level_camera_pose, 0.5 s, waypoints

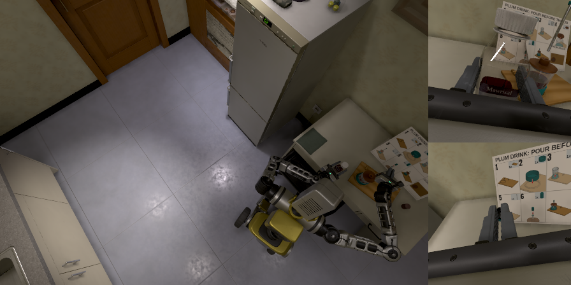R 1026 1398 341, 60 24 76, 78 5 -63, 6. L 821 1547 406, 89 -3 46, 46 0 -89, 55. Base. Camera 1679, -1 94 35, 100 1 0
R757849335560524576578505437006 L705887352589497546546500411055 B500500500

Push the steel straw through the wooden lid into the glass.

R750851335558520579580500440000 L705887352589497546546500411045
